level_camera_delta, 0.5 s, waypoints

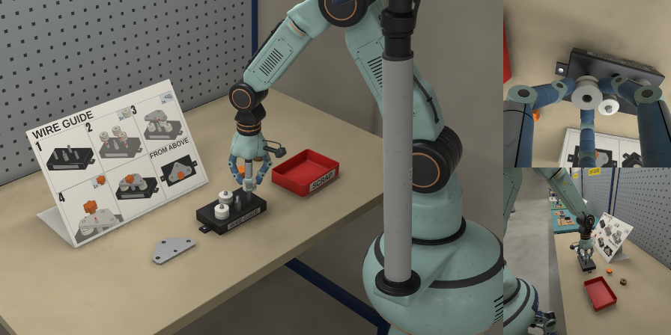R -12 958 1455, 0 100 0, -88 0 -47, 30, tips 0 -24 146, 21 11 146, -19 11 146. Base. Camera 1046, 0 53 85, 100 1 0

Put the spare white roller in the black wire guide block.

R498511499500501501486t500510496i488493495m512493494 B500500500
